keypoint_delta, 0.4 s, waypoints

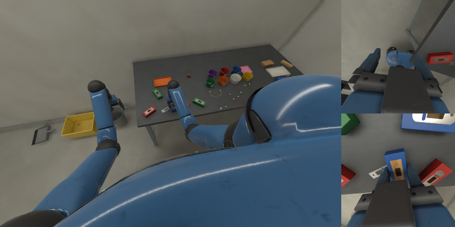R 17 762 501, 0 100 0, 96 0 28, 49. L -375 664 397, 0 100 0, 92 0 40, 94. Camera 788, 0 87 49, 100 0 0

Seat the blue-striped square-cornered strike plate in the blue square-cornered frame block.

R501500499492499500504500503 L500500500
